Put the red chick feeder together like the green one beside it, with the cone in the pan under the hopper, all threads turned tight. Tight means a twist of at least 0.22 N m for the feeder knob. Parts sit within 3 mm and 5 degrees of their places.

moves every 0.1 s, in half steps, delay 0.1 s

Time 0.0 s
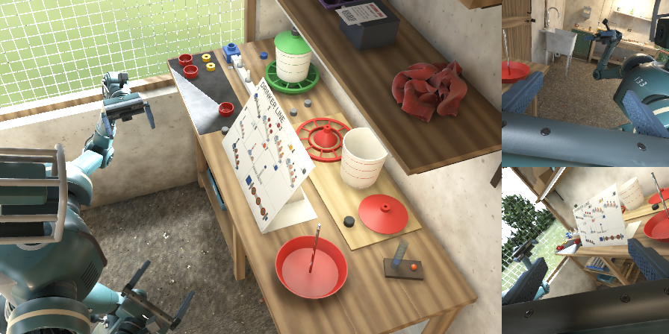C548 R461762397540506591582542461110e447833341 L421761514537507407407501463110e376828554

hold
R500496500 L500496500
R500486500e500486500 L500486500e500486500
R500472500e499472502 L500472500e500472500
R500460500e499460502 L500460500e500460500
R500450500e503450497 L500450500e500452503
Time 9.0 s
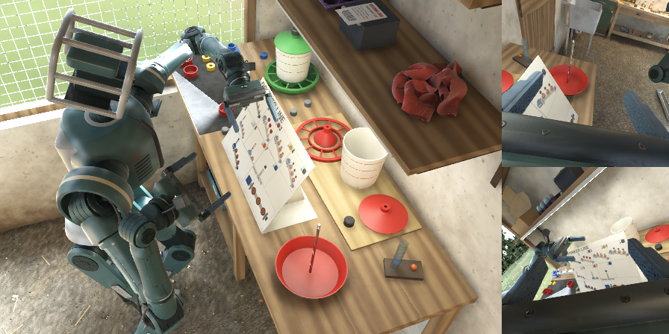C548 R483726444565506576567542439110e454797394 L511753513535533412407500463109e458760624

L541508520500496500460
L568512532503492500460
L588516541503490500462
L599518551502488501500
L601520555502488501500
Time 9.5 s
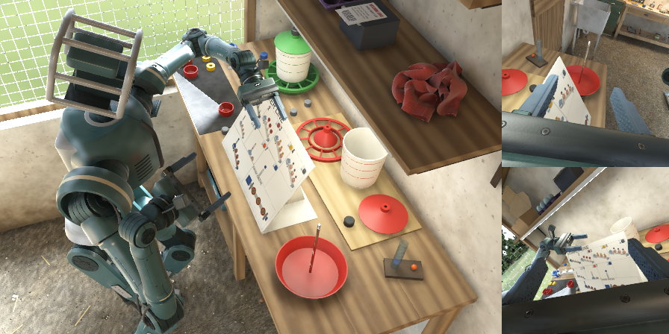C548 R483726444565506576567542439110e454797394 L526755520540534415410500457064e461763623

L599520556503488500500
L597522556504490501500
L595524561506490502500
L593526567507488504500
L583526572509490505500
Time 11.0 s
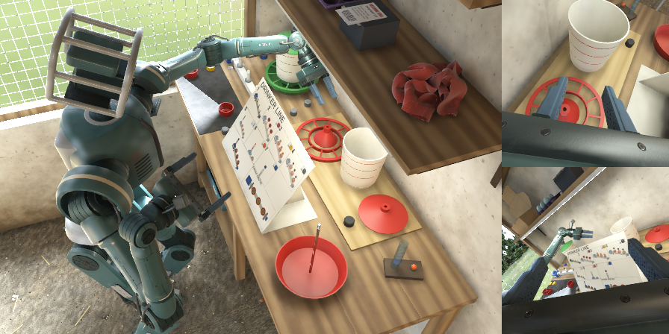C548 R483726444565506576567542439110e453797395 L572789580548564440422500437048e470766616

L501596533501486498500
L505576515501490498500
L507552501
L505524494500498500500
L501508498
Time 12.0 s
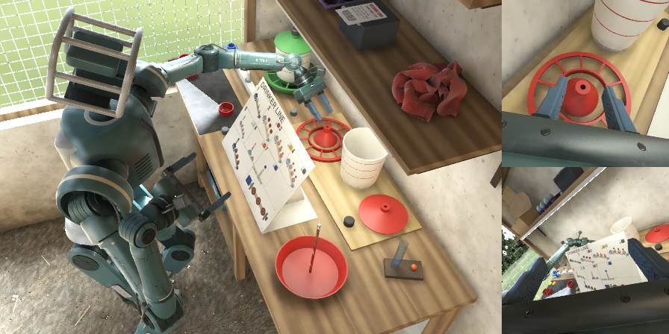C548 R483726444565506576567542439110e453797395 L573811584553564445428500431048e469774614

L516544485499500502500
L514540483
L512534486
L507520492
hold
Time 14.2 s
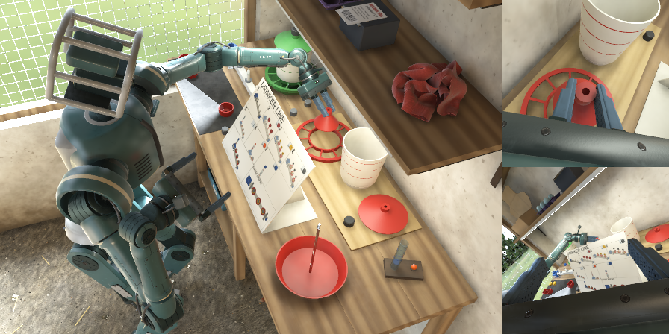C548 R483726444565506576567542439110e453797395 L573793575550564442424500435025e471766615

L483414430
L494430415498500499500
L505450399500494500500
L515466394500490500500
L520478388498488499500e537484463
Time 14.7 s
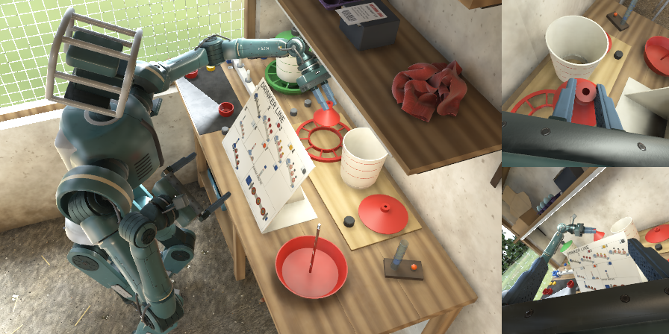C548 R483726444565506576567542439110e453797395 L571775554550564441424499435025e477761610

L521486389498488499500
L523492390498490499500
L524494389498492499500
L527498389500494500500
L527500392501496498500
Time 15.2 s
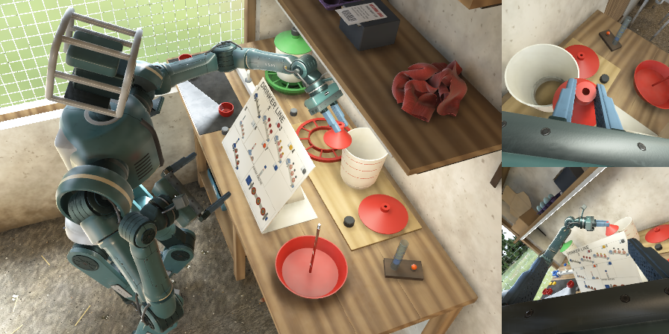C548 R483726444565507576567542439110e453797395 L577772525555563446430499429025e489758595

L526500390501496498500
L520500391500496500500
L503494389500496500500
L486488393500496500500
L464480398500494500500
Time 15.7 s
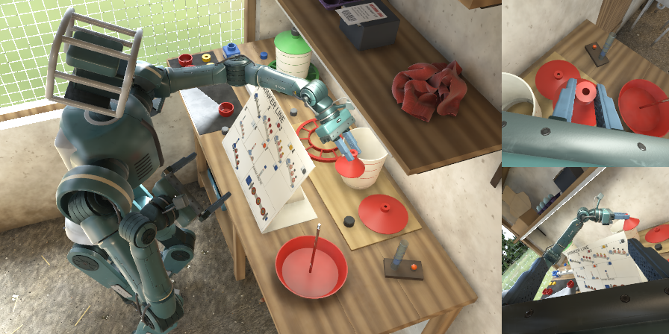C548 R484726444565507576567542439110e453797395 L581771497557564448433500426025e497755574

L447476405500494500500
L430472416500494500500
L421470427500494500500
L413468433500494500500
L413468436499492502500
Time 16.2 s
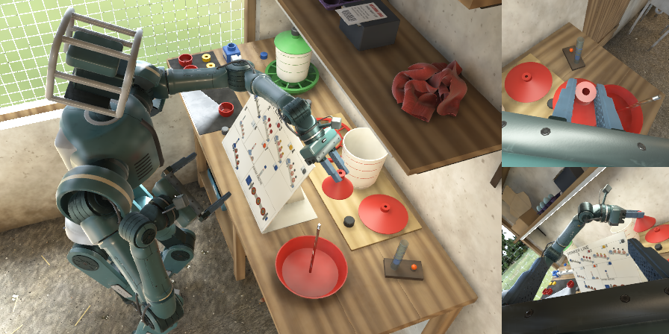C548 R483726444565507576567542439110e453797395 L564765474560564452437500422025e499749565

L414470434499492502500
L417472428502492501500e498462443
L426478421502492501500
L438482413500490500500
L460490405500488500500
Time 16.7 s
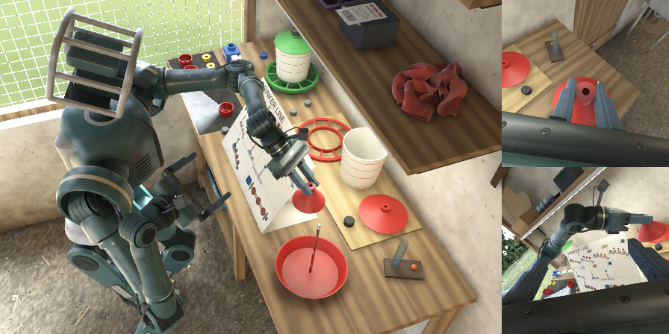C548 R483726444565507576567542439110e453797395 L543758455563565456443500418025e498741549

L480498404502488501500
L494504421502492501500
L502506446500494500500
L504504474
L502502491
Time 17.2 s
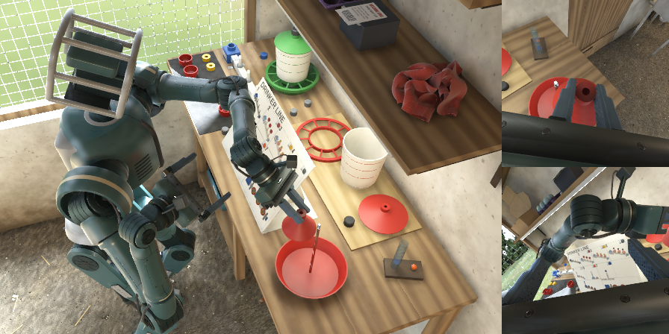C548 R483726444565507576567542439110e453797395 L539758436566565463450501413025e493739529

hold
hold
L515502510
L530506520
L545508531
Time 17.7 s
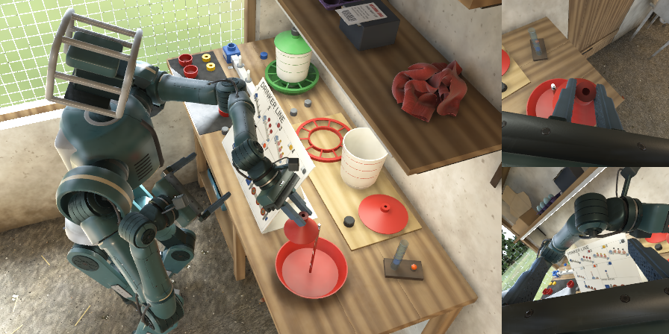C548 R483726444565506576567542439110e453797395 L542759437566565462450500413025e493739530

L551510533
L548512530
L539514525
L525516516
L510520506
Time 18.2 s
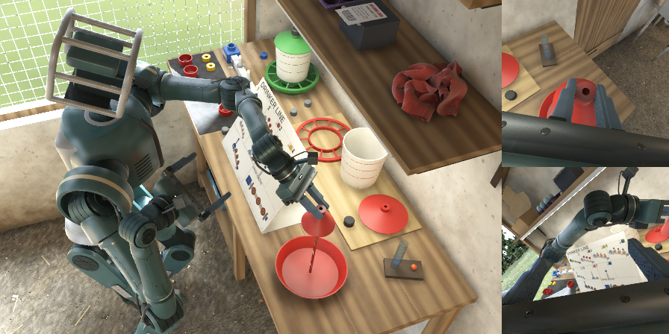C548 R483726444565507576567542439110e453797395 L553762444566565462450500413025e496742535

L502522501
L500522500
L500512500
L500504500
hold
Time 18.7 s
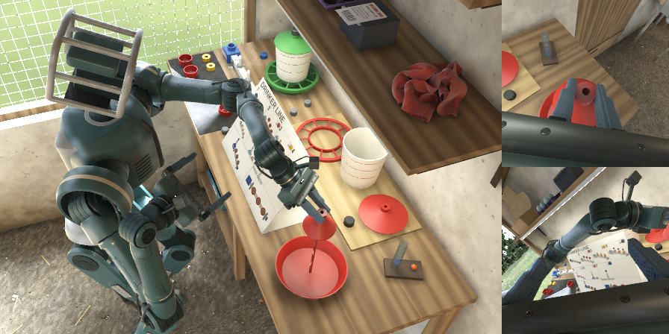C548 R483726444565506576567542439110e453797395 L553766444566565462450500413025e496744536

hold
L500520500
L500544500
L500572500
L500590500
L498600499
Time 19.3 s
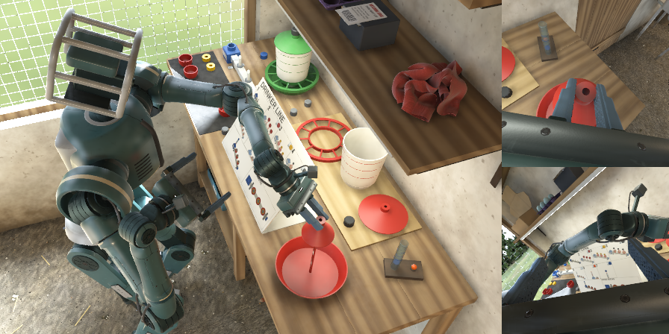C548 R483726444565507576567542439110e453797395 L553779444566565462450500413025e497751537

L497602500
L499602502
L500604500
L500600500
L498594499
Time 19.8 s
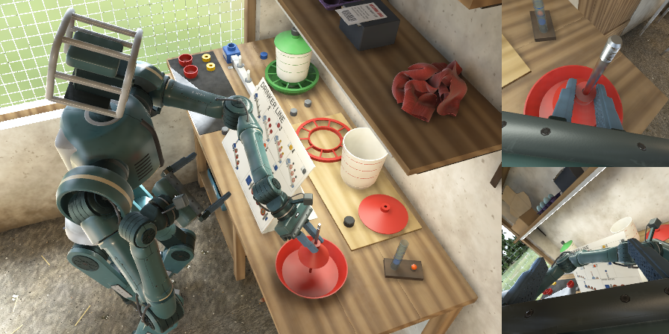C548 R483726444565507576567542439110e453797395 L553806444566565462450500413025e496765537

L497574500
L498548499
L500524500
hold
hold
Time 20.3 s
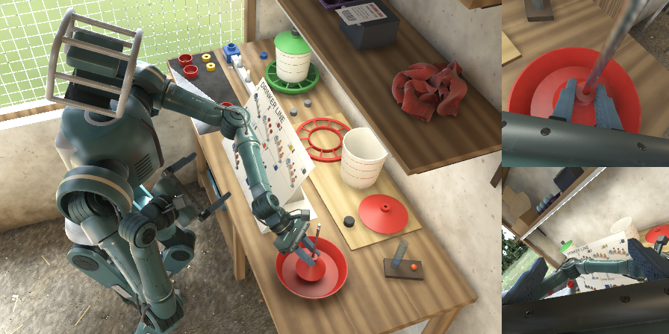C548 R483726444565507576567542439110e453797395 L553818444566565462450500413025e494772536

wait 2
L500510500
L500520500
L500524500
L499520502
L499516502
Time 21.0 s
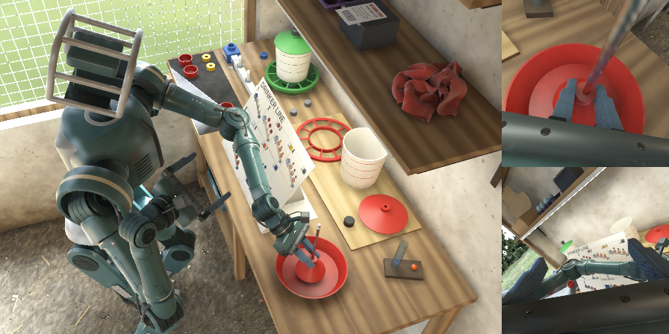C548 R483726444565507576567542439110e453797395 L553821444566565462450500413025e494774536

L500510500500500500519
L500506500
hold
hold
hold
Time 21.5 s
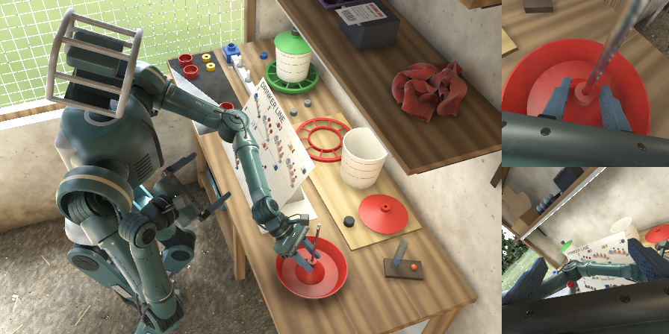C548 R483726444565506576567542439110e453797395 L553823444566565462450500413044e493775535

hold
L485486508e507484519
L467468520e514478536
L453444531
L447426537500502500532
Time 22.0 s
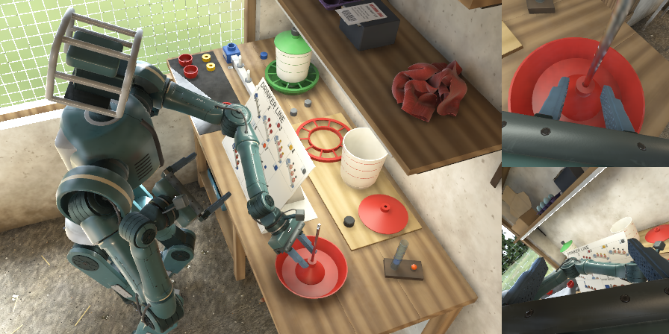C548 R483726444565506576567542439110e453797395 L547817448566565462450500413044e496771542

L462406536497508497500
L481394534497510497500
L504388530497512495500
L518388526497516495500e508438543
L529390528497516495500
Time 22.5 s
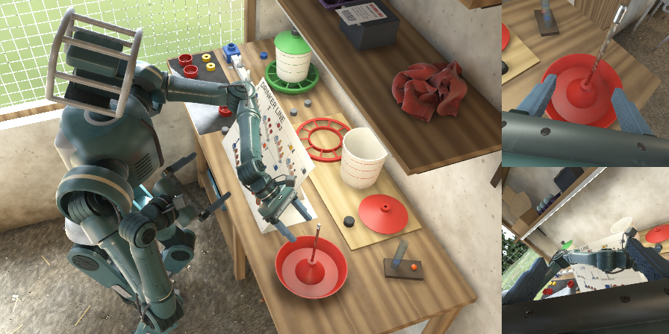C548 R483726444565506576567542439110e453797395 L543791456564562454442500418076e499758556

L535394533495516496500
L545410546495514496500
L556426561495510496500
L565446574497506497500
L569466583498504499500
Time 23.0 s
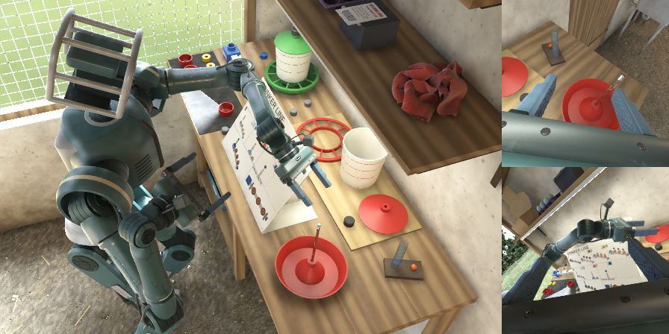C548 R483726444565506576567542439110e454797394 L556769469561558445434499425076e498749570

L572484591
L569498591e488504548
L563506596500502500500e485506551
L554510599503504500500
L541516606503506503500
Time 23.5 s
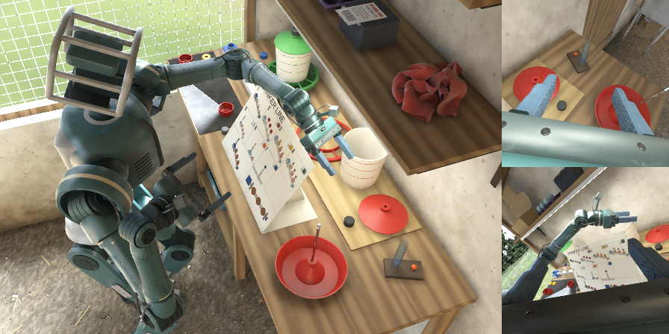C548 R483726444565506576567542439110e453797396 L573767494560558444432500427076e495751583

L527520607505508504500
L510520611506512505500
L494522611508514507500
L480524609508516507500
L470524606509518508500
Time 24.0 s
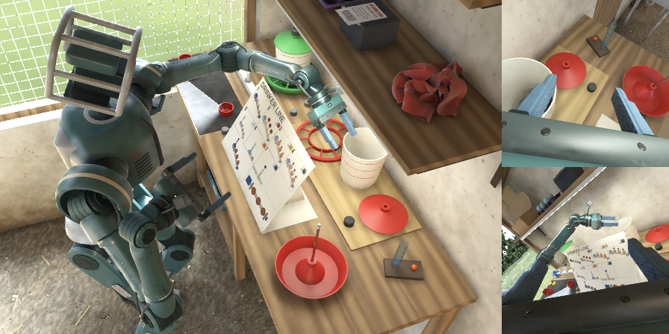C548 R483726444565506576567542439110e453797395 L575773523550563441424500435076e487755598

L463528605509520508500
L461532604510522506500
L461540604510524506500
L462542602509524505500
L464552598506526505500
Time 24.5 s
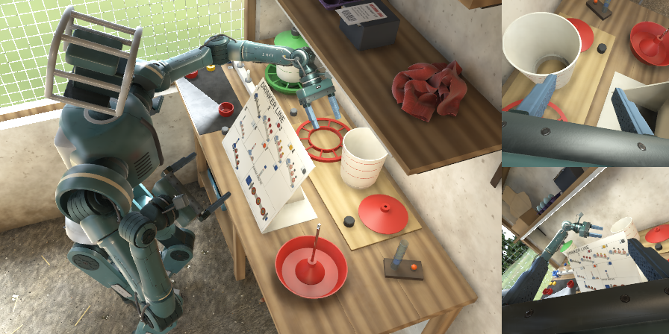C548 R483726444565506576567542439110e453797395 L565782550535570438413500451076e477759610

L466562592506528505500
L468570583504528501500
L469578579500526500500
L473584572496522499500
L477590564494518498500
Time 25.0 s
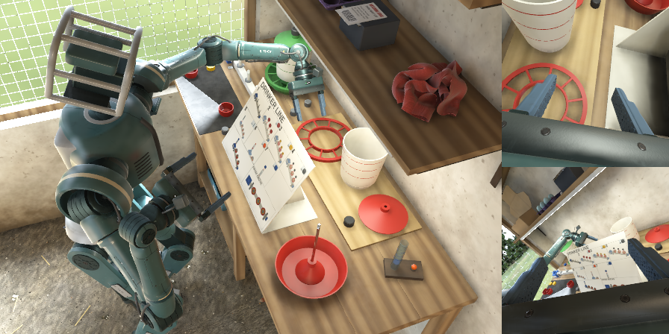C548 R483726444565507576567542439110e453797395 L557800572519571432404500472076e471765615

L480596554491516498500
L483594541491514498500
L490576521494508498500
L497552503498504499500
L500526497
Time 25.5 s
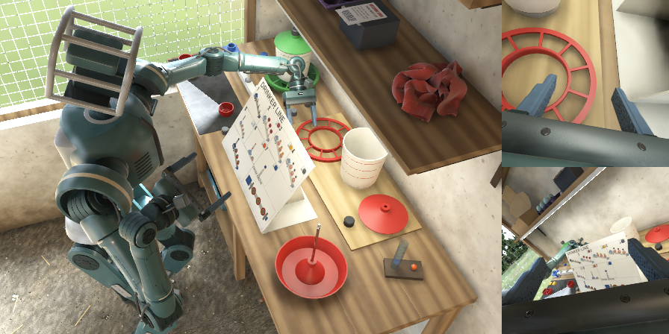C548 R483726444565507576567542439110e453797395 L554821581514566427402500482076e472773611

hold
hold
L500500500
L501502498
L504514493
L506526484
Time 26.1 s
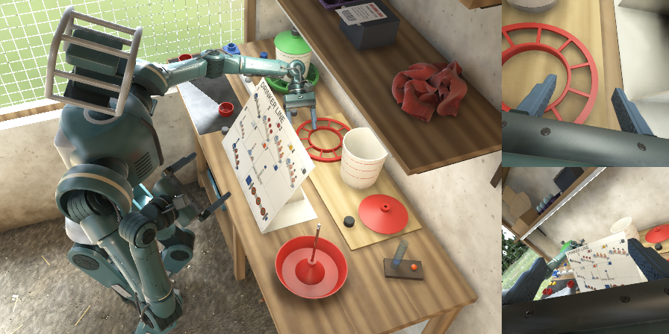C548 R483726444565506576567542439110e453797395 L554823580514567427402500482076e473774610

L505536478
L505536478
L504534483
L503528484
L501516490
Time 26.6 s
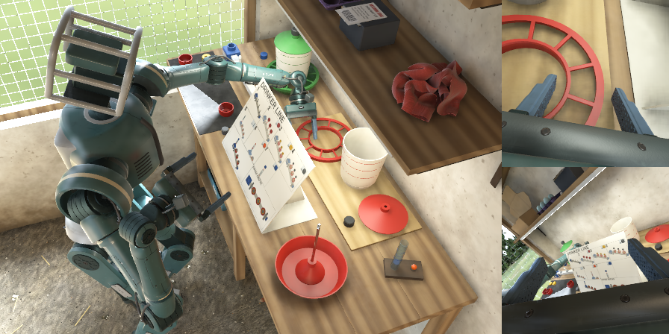C548 R483726444565507576567542439110e453797395 L555832575514567427402500482076e475778607

hold
hold
L500500500500500500460
L500500500500500500460
L500500500500500500460
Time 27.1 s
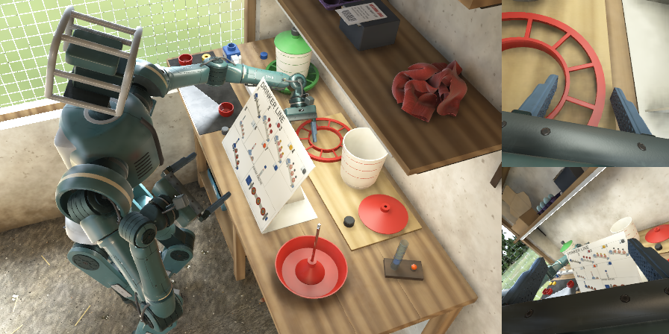C548 R483726444565506576567542439110e453797395 L555832574514567427402500482064e475778607

L500500500500500500460
L500500500500500500460
L500500500500500500490
L500500500500500500490
L500500500500500500490
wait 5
L502476501
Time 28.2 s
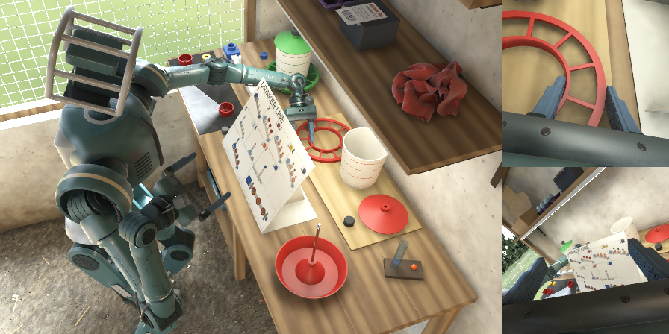C548 R483726444565507576567542439110e453797395 L555832574514567427402500482054e475778606

L500450503500498500500
L499416507500494500500
L497398513500488500500
L499384520498482499500
L497384521498478499500
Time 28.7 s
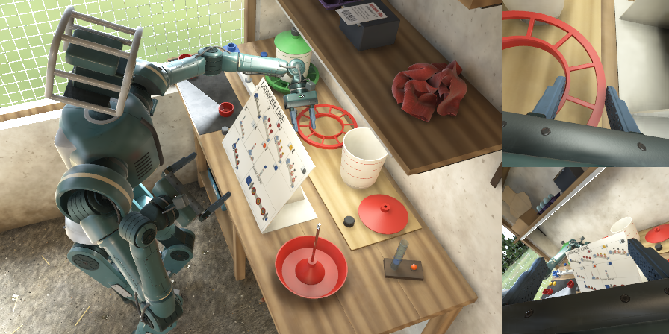C548 R483726444565506576567542439110e453797395 L555811577519567428404500474054e469770615

L501386508498478499500
L508390488500478500500
L515404455500482500500
L523418427498488499500
L528440406498494499500
